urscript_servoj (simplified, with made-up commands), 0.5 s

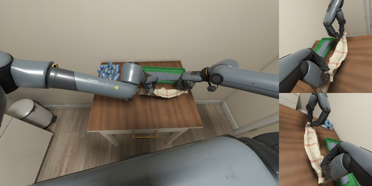R joints -34 95 9 129 90 -31 -12, 425 -333 927, -3 4 -100, 78 62 0, 0, tips 17 45 121, 24 54 124, 6 56 124, -13 52 121. L joints 86 35 -99 115 44 -43 69, 444 -147 942, -5 -2 -100, -61 79 1, 0, tips 18 -43 121, 24 -57 124, 6 -57 124, -13 -53 121. Torso joints 696. Base. Head -13 56. Camera 119 -15 1438, 54 -12 -83, -22 -98 0
right: servoj([-0.5966, 1.6541, 0.1612, 2.2601, 1.5779, -0.5435, -0.2070])
right: rq_move(255)
right: set_thumb([0.017, 0.045, 0.121])
right: set_index([0.024, 0.054, 0.124])
right: set_middle([0.006, 0.056, 0.124])
right: set_ring([-0.013, 0.052, 0.121])
left: servoj([1.4947, 0.6026, -1.7233, 1.9985, 0.7627, -0.7502, 1.2023])
left: rq_move(255)
left: set_thumb([0.018, -0.043, 0.121])
left: set_index([0.024, -0.057, 0.124])
left: set_middle([0.006, -0.057, 0.124])
left: set_ring([-0.013, -0.053, 0.121])
set_torso([0.696])
set_base([0.000, 0.000, 0.0000])
set_head([-0.2232, 0.9854])

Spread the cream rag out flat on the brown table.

right: servoj([-0.5583, 1.6268, 0.3255, 2.1921, 1.7892, -0.7722, -0.2992])
right: set_thumb([0.018, 0.052, 0.118])
right: set_index([0.024, 0.048, 0.121])
right: set_middle([0.006, 0.053, 0.123])
right: set_ring([-0.013, 0.051, 0.121])
left: servoj([1.6245, 0.6000, -1.6719, 1.9391, 1.0794, -0.7085, 1.0298])
left: set_thumb([0.019, -0.051, 0.118])
left: set_index([0.023, -0.050, 0.121])
left: set_middle([0.006, -0.055, 0.123])
set_torso([0.698])
set_base([0.000, 0.000, -0.0001])
